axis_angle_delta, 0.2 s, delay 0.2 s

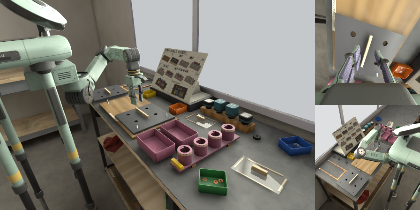R 494 -136 109, 1 0 -100, 96 27 1, 39. Base. Camera 77 -1020 514, 48 77 -42, 83 -55 -7

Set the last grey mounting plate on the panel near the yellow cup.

position: -0.2 9.0 0.3; rotation: 0.00 0.02 1.00 28.5; gripper: 4.0
base: 0.0 0.0 0.0
